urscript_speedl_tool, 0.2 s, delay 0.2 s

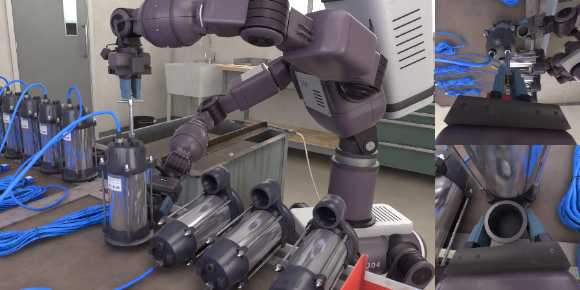R -176 514 1076, -33 56 -76, -92 0 40, 63. L -220 160 1006, 0 100 0, 79 0 62, 13. Camera 573, 1 28 96, 100 -3 0

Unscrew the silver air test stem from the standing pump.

speedl(in_tool([0.000, 0.000, 0.000, 0.00, 0.00, 0.00]), a=5) # right
rq_move(86) # right
speedl(in_tool([0.000, 0.000, 0.000, 0.00, 0.00, 0.00]), a=5) # left
rq_move(179) # left
